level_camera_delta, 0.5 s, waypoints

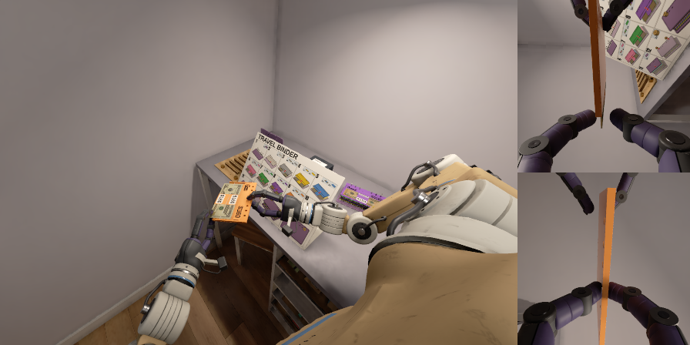R -22 436 401, -96 0 29, 2 -100 7, 0, tips 0 -7 145, 0 7 146. L -135 441 341, 16 3 99, 8 100 -5, 12, tips 0 14 146, 0 -15 146. Base. Head -40 39. Camera 669, 0 63 77, 100 0 0

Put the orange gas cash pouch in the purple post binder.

R500500500500500500500t500529481i500458466 L512498494497500501501t500501500i500500500 B500500500 E501500
